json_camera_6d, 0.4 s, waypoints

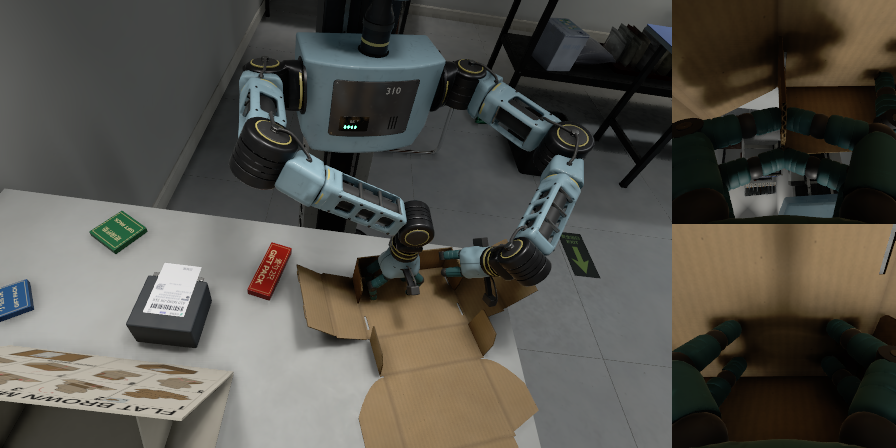R 123 144 899, -11 65 75, -97 9 -22, 69, tips 19 -43 129, 19 43 129, -19 43 129, -19 -43 129. L 273 87 908, -28 9 95, -95 9 -29, 0, tips 19 5 108, 19 -7 107, -19 -5 106, -19 5 107. Base. Camera 770, 11 -65 -75
{"right": {"position": [0.123, 0.144, 0.899], "rotation": [0.212, 0.751, -0.625, -0.971, 0.088, -0.223], "gripper": 0.069, "thumb": [0.019, -0.043, 0.129], "index": [0.019, 0.043, 0.129], "middle": [-0.019, 0.043, 0.129], "ring": [-0.019, -0.043, 0.129]}, "left": {"position": [0.273, 0.087, 0.908], "rotation": [0.110, 0.992, -0.062, -0.953, 0.087, -0.291], "gripper": 0.000, "thumb": [0.019, 0.005, 0.108], "index": [0.019, -0.007, 0.107], "middle": [-0.019, -0.005, 0.106], "ring": [-0.019, 0.005, 0.107]}, "base": [0.000, 0.000, 0.000]}

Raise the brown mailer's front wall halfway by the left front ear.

{"right": {"position": [0.120, 0.152, 0.908], "rotation": [0.217, 0.753, -0.621, -0.970, 0.095, -0.224], "gripper": 0.069, "thumb": [0.019, -0.043, 0.129], "index": [0.019, 0.041, 0.129], "middle": [-0.019, 0.042, 0.130], "ring": [-0.019, -0.041, 0.129]}, "left": {"position": [0.273, 0.090, 0.908], "rotation": [0.111, 0.992, -0.062, -0.953, 0.088, -0.291], "gripper": 0.003, "thumb": [0.019, 0.010, 0.108], "index": [0.019, -0.012, 0.108], "middle": [-0.019, -0.012, 0.106], "ring": [-0.019, 0.013, 0.107]}, "base": [0.000, 0.000, 0.000]}
